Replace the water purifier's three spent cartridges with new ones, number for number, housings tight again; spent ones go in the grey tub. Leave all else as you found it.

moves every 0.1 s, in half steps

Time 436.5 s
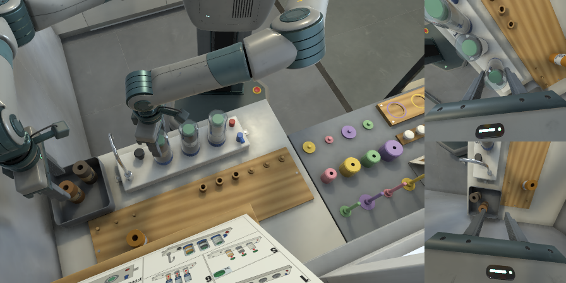C564 R413681305500600500537500407055e387630385 L464708344500600500483500401059e545621365

L500498503500632500500
L504498501500648500500
L504498501500652500500
L503498502499652502500
L502498501499652502500
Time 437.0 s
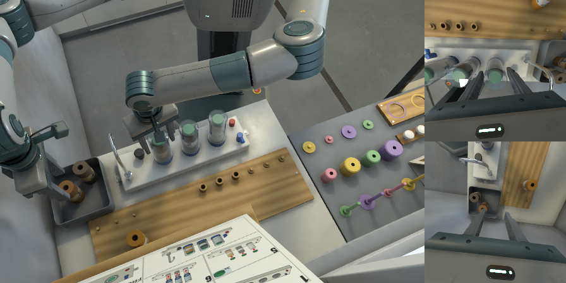C564 R413681305500600500537500407055e386630385 L464708345500600500410500456068e547627362

L503498502499652502500
L502498501500654500500
L502498501500646500500
L502498501500608500500
hold
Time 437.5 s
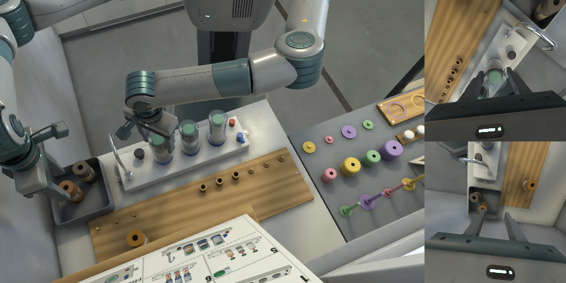C564 R413681305500600500537500407055e387630385 L464708344500600501414500551068e547632361

hold
L503498502499508502478
hold
hold
hold
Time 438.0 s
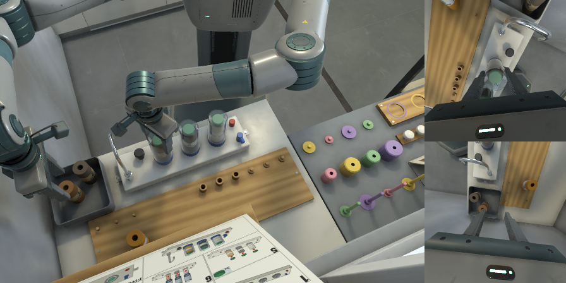C564 R413681305500600500537500407055e387630385 L464708344500600500420500560058e548633361

L500498503500492500500
L500498503500454500500
L500498503500408500500
L500498503500372500500
L502498504500354500500
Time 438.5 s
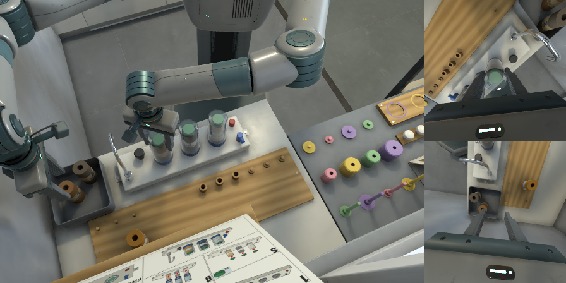C564 R413681305500600500537500407055e387630385 L464708344500600500402500518058e547631361

L502498504500350500500
L502498504500348500500
L502498504500348500500
L502498504500346500500
L502498504500346500500
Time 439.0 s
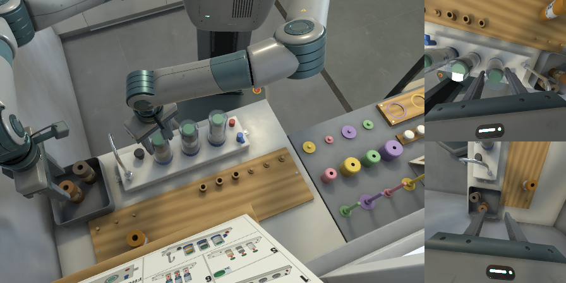C564 R413681305500600500537500407055e387630385 L464708344499600500434500424058e547626363

L502496504500354500500e483466515
L502494501500394500500
L502490501500438500500
hold
hold
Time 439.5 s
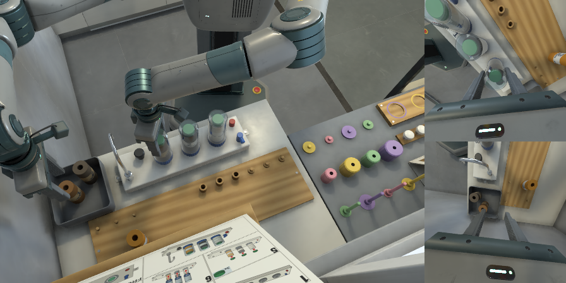C564 R413681305500600500537500407055e386630385 L464707345500600499486499401058e545620365

L503494502
hold
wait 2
L502468501
L502438501
L502402501
